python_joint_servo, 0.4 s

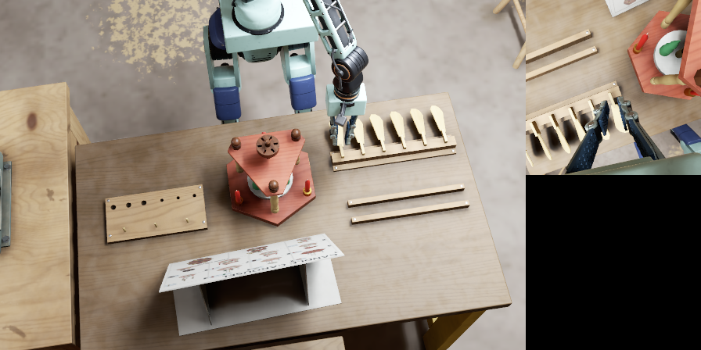R joints -15 21 13 122 -21 32 50, 433 168 107, 17 -4 -99, -10 -99 2, 21. Torso joints 396. Base. Camera 1286 -96 1747, -43 2 -90, 14 99 -4
arm.servo_j([-0.265, 0.358, 0.230, 2.125, -0.365, 0.567, 0.875])
arm.gripper.move(0.021)
torso.move(0.396)
base.move(0.000, 0.000, 0.000)

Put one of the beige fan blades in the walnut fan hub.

arm.servo_j([-0.233, 0.405, 0.242, 2.160, -0.386, 0.459, 0.786])
